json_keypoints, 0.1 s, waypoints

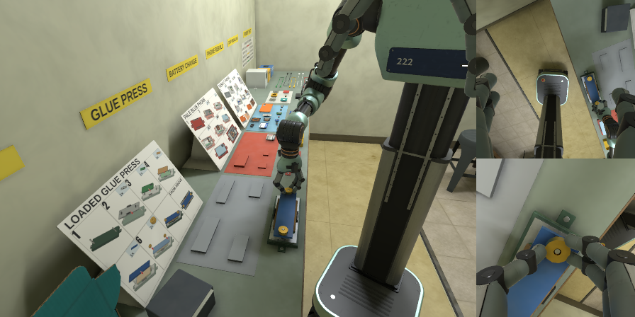R 257 -323 62, -1 0 -100, -85 53 0, 20, tips 0 -18 145, 12 18 146, -12 19 147. L 622 -15 590, 0 0 -100, 0 -100 0, 126, tips 0 75 145, 12 -74 147, -12 -74 147. Base. Camera 953 44 663, -65 -56 -51, -63 78 -5
{"right": {"points": [257.8, -323.3, 182.5, 273.9, -333.9, 62.4, 240.1, -312.8, 62.6], "thumb": [0.0, -18.4, 144.8], "index": [11.5, 18.0, 146.0], "middle": [-11.5, 19.1, 146.5]}, "left": {"points": [622.1, -14.9, 710.3, 622.0, -87.7, 590.1, 622.0, 58.4, 590.5], "thumb": [0.0, 75.2, 145.4], "index": [11.5, -74.1, 146.5], "middle": [-11.5, -74.1, 146.5]}, "base": [0.0, 0.0, 0.000]}

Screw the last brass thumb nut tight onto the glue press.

{"right": {"points": [255.9, -324.1, 182.4, 259.6, -336.5, 62.5, 252.1, -313.0, 62.3], "thumb": [0.0, -5.4, 139.8], "index": [11.5, 9.0, 143.1], "middle": [-11.5, 7.2, 142.5]}, "left": {"points": [622.4, -15.2, 710.6, 622.4, -88.1, 590.5, 622.5, 58.0, 590.7]}, "base": [0.5, -0.3, 0.000]}
